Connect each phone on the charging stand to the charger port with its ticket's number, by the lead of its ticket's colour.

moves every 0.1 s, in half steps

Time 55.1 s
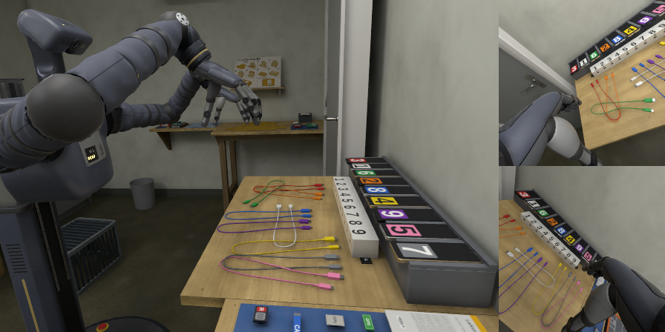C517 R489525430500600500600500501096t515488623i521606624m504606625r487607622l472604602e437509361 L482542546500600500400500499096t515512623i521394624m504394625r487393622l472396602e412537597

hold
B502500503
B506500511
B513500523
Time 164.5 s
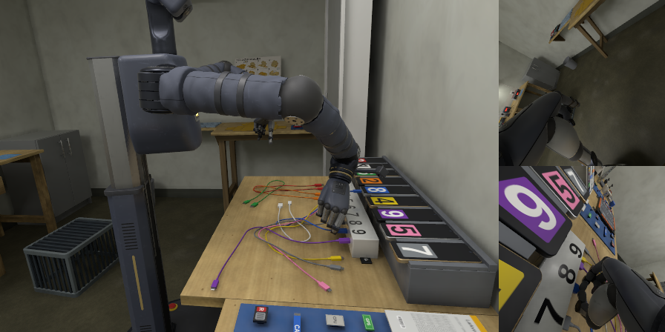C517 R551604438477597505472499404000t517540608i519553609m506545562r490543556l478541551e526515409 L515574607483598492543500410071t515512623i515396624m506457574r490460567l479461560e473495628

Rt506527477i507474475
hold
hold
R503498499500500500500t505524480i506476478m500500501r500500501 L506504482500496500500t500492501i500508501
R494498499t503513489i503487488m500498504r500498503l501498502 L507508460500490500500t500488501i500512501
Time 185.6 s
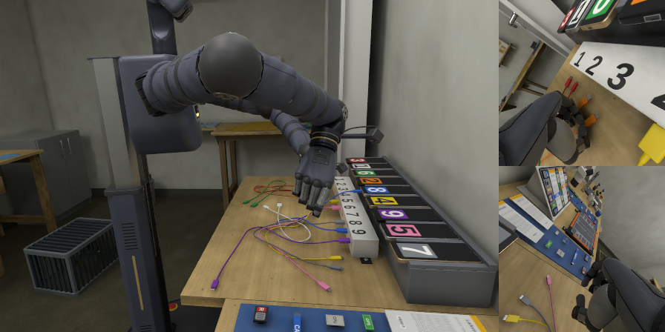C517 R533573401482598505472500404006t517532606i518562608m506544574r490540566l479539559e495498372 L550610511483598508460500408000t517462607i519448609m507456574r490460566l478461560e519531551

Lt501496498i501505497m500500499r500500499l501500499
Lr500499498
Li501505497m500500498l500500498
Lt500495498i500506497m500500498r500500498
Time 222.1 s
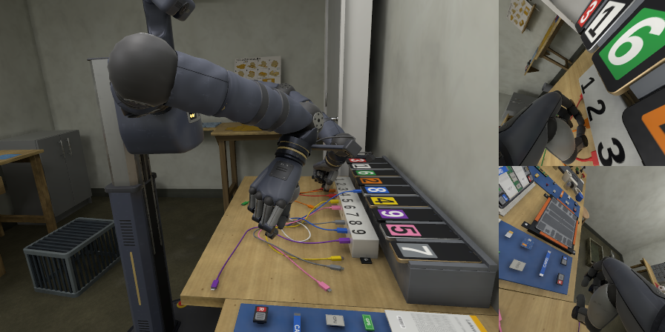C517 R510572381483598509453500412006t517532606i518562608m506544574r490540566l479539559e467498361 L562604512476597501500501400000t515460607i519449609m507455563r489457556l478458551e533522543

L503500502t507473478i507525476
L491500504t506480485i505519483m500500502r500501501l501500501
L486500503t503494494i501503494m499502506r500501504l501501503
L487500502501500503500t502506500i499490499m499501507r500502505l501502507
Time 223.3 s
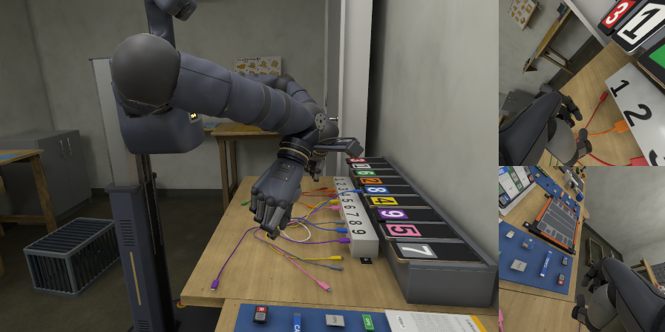C517 R511573381483598509453500412006t517532606i518562608m506544574r490540566l479539559e467498361 L552595520481598499504500400007t517469607i518437608m506456573r490460566l479461559e533513560

L446498563500462500500
L455500552500466500500
L471512534501474503500
L484522519501482503500
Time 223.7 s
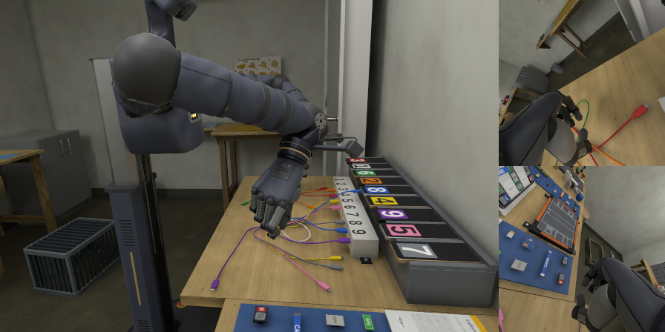C517 R511573381483598509453500412006t517532606i518562608m506544574r490540566l479539559e467498361 L543595530483598495526500404007t517469607i518437608m506456574r490460566l479461560e530514573

L493518508
hold
L501500498500500500500
hold
L500500500
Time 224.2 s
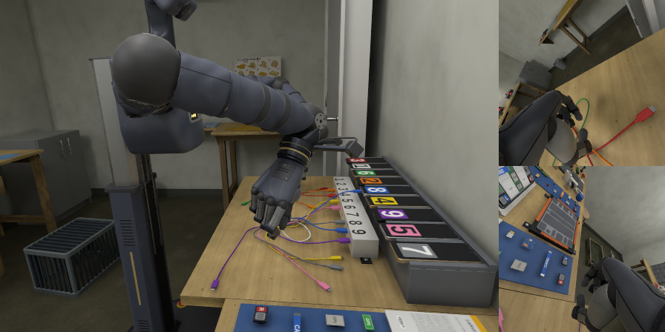C517 R511573381483598509453500412006t517532606i518562608m506544574r490540566l479539559e467498361 L542598532482598494532500405007t517469607i518437608m506456574r490460566l479461560e530515574

hold
L509502501
L525506501500502500500
L546514497500504500500e508502472
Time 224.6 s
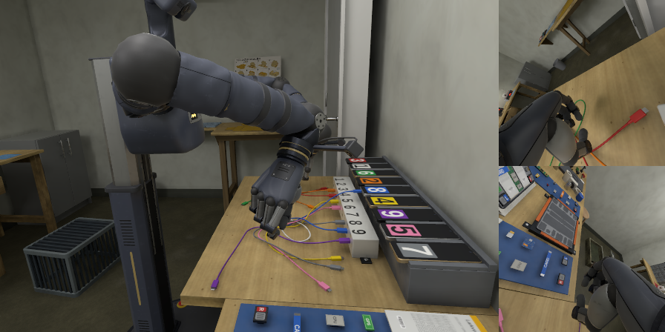C517 R511573381483598509453500412006t517532606i518562608m506544574r490540566l479539559e467498361 L546599532482598494531500405007t517469607i518437608m506456574r490460566l479461560e530516573

L569520497500506500500
L574526497500506500500
L564532499500506500500
L544530501
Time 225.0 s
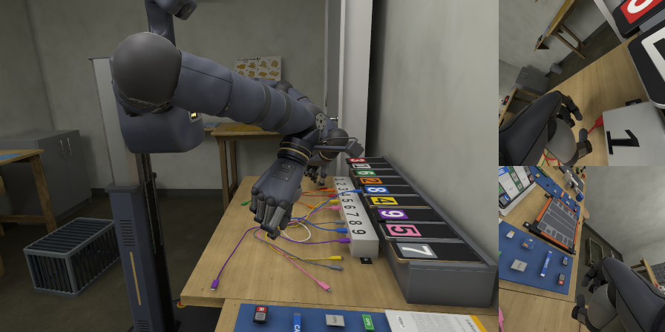C517 R511573381483598509453500412006t517532606i518562608m506544574r490540566l479539559e468498361 L559605531481598495527500404007t517469607i518437608m506456574r490460566l479461560e532519563

L521526501
L506522501
L500518500
L500512500500502500500
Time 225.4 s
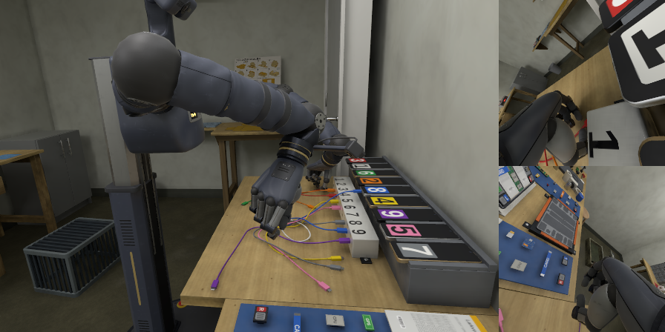C517 R511573381483598509453500412006t517532606i518562608m506544574r490540566l479539559e468498361 L562610531481598495526500404007t517469607i518437608m506456574r490460566l479461560e532523560

hold
hold
Lt500496500i501505500
Lt500495500
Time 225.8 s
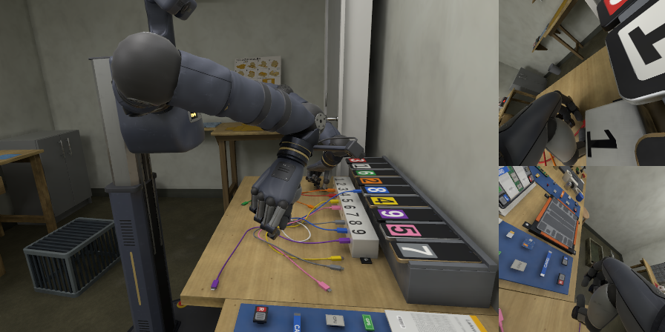C517 R511573381483598509453500412006t517532606i518562608m506544574r490540566l479539559e468498361 L562610531481598495526500403006t517468607i518438608m506456574r490460566l479461560e532523560

Li501506500
Li500506500
Li500506500
Lt500498499i501505499
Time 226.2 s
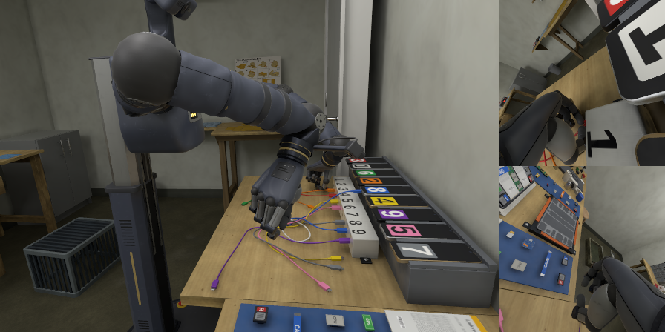C517 R511573381483598509453500412006t517532606i518562608m506544574r490540566l479539559e468498361 L562610531481598495526500403000t517464607i519446609m506456574r490460566l479461560e532523560

Lt500497499i500500499
Lt500497500
Lt501498499i501504498
Lt501498498m500500499r500500498l500500499
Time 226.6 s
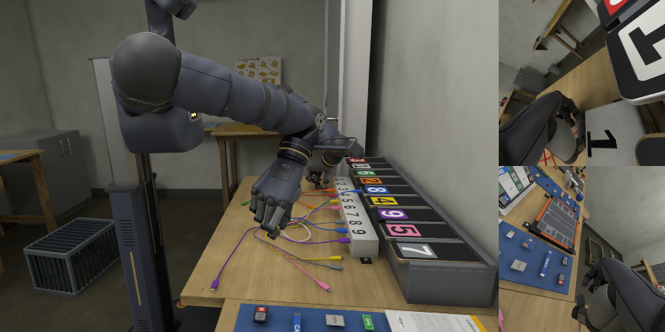C517 R511573381483598509453500412006t517532606i518562608m506544574r490540566l479539559e468498361 L562610531481598495526500403000t517461606i519447608m506456574r490460566l479461560e532523560

Li501505498m500500498r500500497l500500498
Lt500496498i500505498m500500497l500500497
Lt500495497m500500497r500500497
Lt501494497i501506497m500500497l500500498
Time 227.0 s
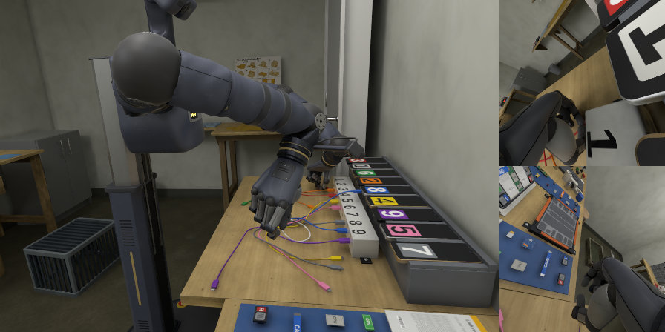C517 R511573381483598509453500412006t517532606i518562608m506544574r490540566l479539559e468498361 L562610531481598495526500403000t518463606i519448608m507456570r490460562l479461557e532523560

Lt501493496m500500497r500499498l500499498
Lt501492496i502507496
Lt501491495r500499498
Li500509495m500500499l500500499
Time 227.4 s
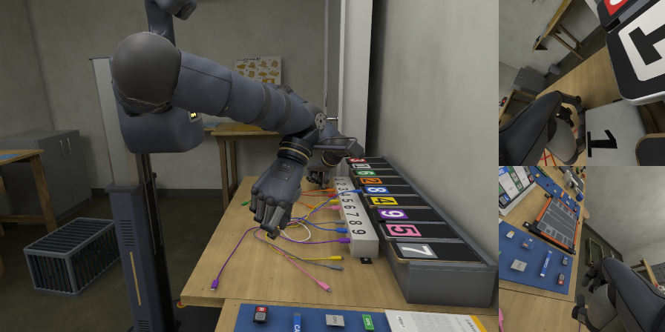C517 R511573381483598509453500412006t517532606i518562608m506544574r490540566l479539559e468498361 L562610531481598495526500403000t518463606i524450608m507456568r490459561l479460555e532523560

Lt501490495m500500499
hold
Lt502489494i501510493m500500498r499499498l500499498
Lt503488493i502511492
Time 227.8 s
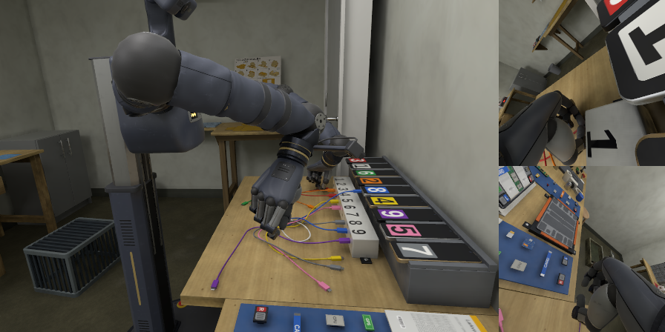C517 R511573381483598509453500412006t517532606i518562608m506544574r490540566l479539559e468498361 L562610531481598495526500403000t516462606i520449608m507456566r490458558l478459553e532523560

hold
Lt503487493i502512492m500499498
L500496500
L500482500t503485492i502513491r500499499
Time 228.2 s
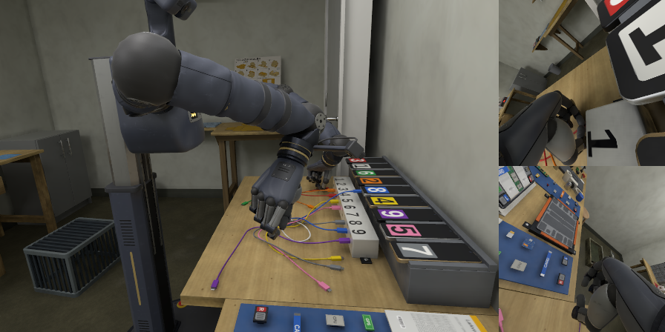C517 R511573381483598509453500412006t517532606i518562608m506544574r490540566l479539559e468498361 L562610531481598495526500403000t516462607i519450608m507455564r490458558l478459552e532523560

L499462502498502499500t504485491i503513490
L500440507499506497500t504484490i503514489l501500499
L504428516501510498500t504483490i503515489
L512436538500516500500t504483489
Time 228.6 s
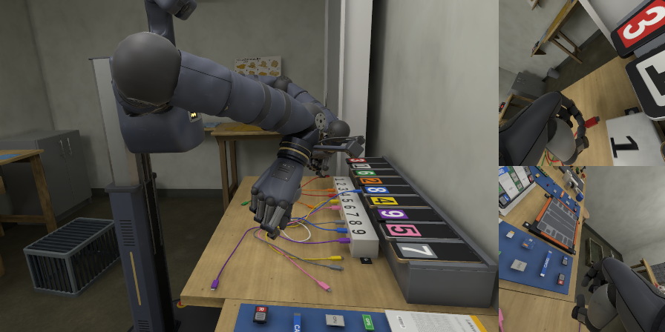C517 R511573381483598509453500412006t517532606i518562608m506544574r490540566l479539559e468498361 L563597534482598496520500402000t516462607i519450608m507455564r490457557l479459552e532515565

L518452560499524502500t504482489i504516488
L524466580500532500500t504482488i504516487
L530474590502536501500t504481488i504517487
L537482578502532501500t504481487i504517486
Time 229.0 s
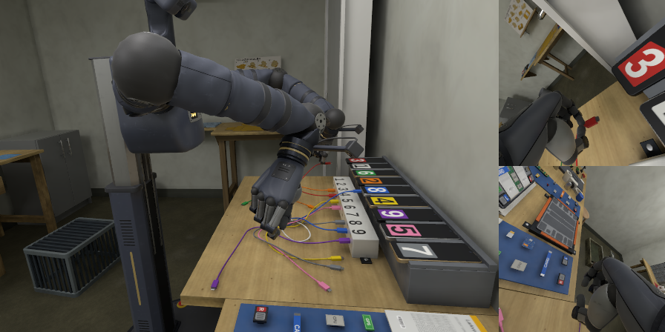C517 R511573381483598509453500412006t517532606i518562608m506544574r490540566l479539559e468498361 L567590549481598500499500400000t516462607i519450608m507455564r490457557l479459552e529507578

L543492556500526500500t504480487
L545504529500518500500i504518485
L539510509501510498500t505479486m500500501l500500501
L522508499t505479485i505519484
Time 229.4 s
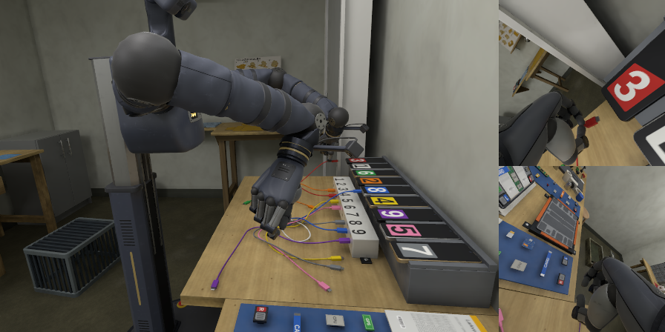C517 R511573381483598509453500412006t517532606i518562608m506544574r490540566l479539559e468498361 L577590557481598502485500401000t516462607i519449608m507455564r490457557l478459552e529507579

L507504500t505478485
hold
Lt505477484i505520483
hold
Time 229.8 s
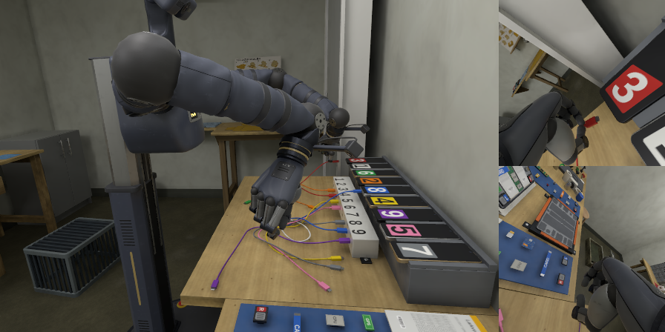C517 R511573381483598509453500412006t517532606i518562608m506544574r490540566l479539559e468498361 L578591557482598503485500401000t516462607i519449608m507455565r490457557l478459552e529507578

Lt505476483i505521482
Lt505476482i505522481m500500499
hold
Lt506475481i506523480l500500499
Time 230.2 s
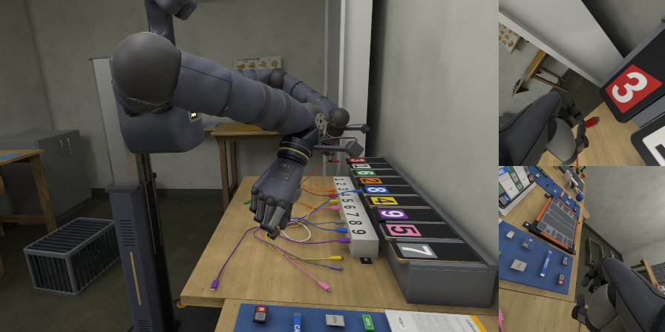C517 R511573381483598509453500412006t517532606i518562608m506544574r490540566l479539559e468498361 L578591557482598503485500401000t516462607i519449608m507455564r490457557l478459552e529507578

L505498499500490504500
L513498498502480508500t506473479i506523478r500500499
L523498497504478509500
L528500496502482508500t506472478i506524477m500500499
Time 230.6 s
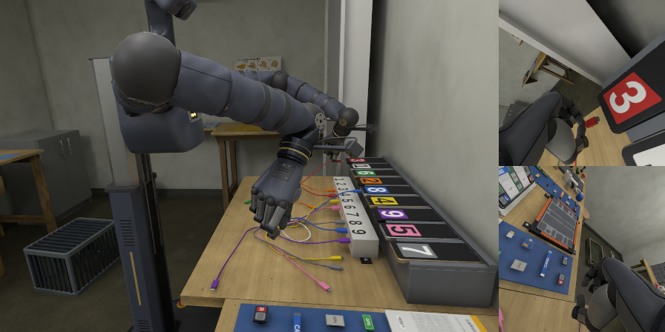C517 R511573381483598509453500412006t517532606i518562608m506544574r490540566l479539559e468498361 L581590556476597501498501400000t516461607i519449609m507455564r490457556l478459551e531510573

L525500497501490503500
L515500498500496500500
L510498499i507525476
L513498498
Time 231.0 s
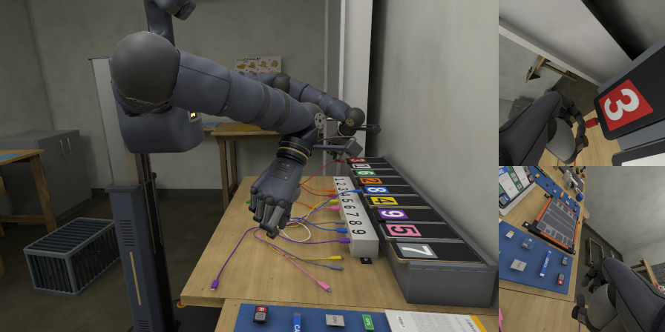C517 R510573381483598508453500412006t517532606i518562608m506544574r490540566l479539559e468498361 L583590556474597500502501400000t515461608i519449609m507455563r490457556l478459551e532512567

L513500498
Lt507472477i507526475
L512498496
hold
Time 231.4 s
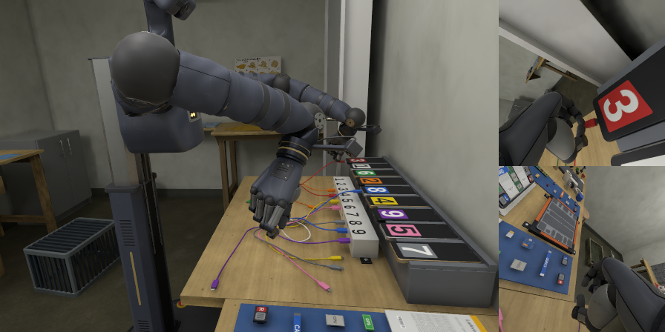C517 R510573381483598508453500412006t517532606i518562608m506544574r490540566l479539559e468498361 L584591556474597501502501400000t515460608i519448609m507455563r490457556l478459551e532513567

R501502498
L508498495
L498498496
R504502500 L494498499
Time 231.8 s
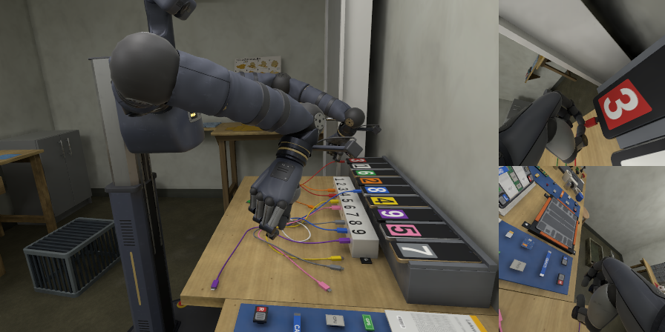C517 R510573381483598509453500412006t517532606i518562608m506544574r490540566l479539559e467498361 L583590556475597500501501400000t515460608i519448609m507455563r490457556l478459551e532512567

L496500502
L501502503
L506502501
L510500499
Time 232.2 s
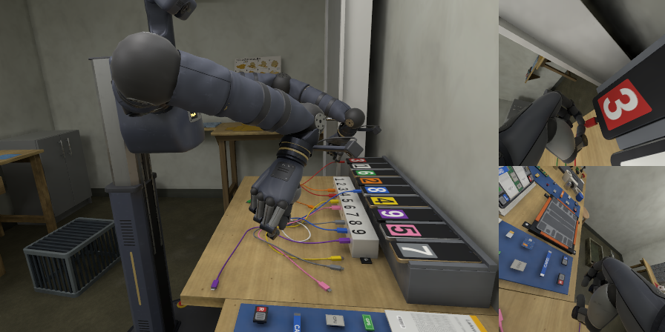C517 R511573381483598509453500412006t517532606i518562608m506544574r490540566l479539559e468498361 L583591556475597501501501400000t515460608i519448609m507455563r490457556l478459551e532512568

L513498498
R503500499 L514498497
hold
hold
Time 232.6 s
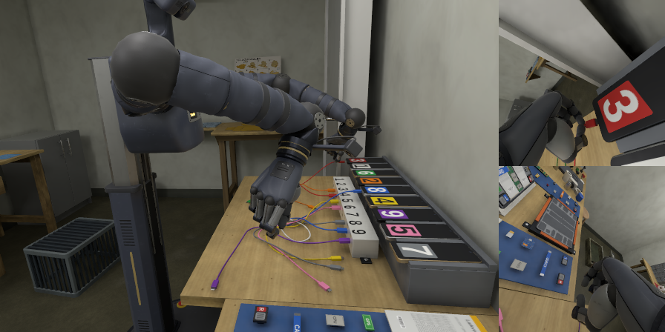C517 R510573382483598508453500412006t517532606i518562608m506544574r490540566l479539559e468498361 L584591556475597501502501400000t515460608i519448609m507455563r490457556l478459551e532513567

hold
R501502498
L509498493
L500498496
L489498498
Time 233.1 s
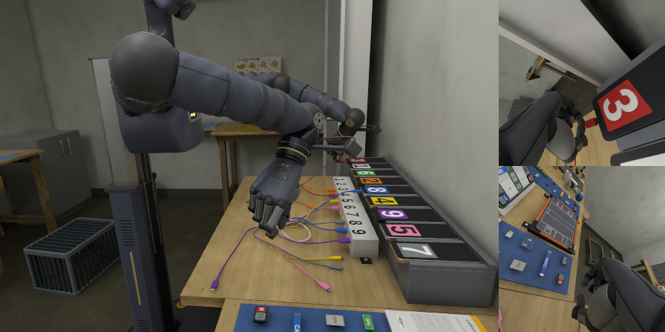C517 R510573381483598508453500412006t517532606i518562608m506544574r490540566l479539559e467498361 L583591556475597501501501400000t515460608i519448609m507455563r490457556l478459551e532512567

R504502500 L482498503
R502500501 L475498506
hold
L495500501
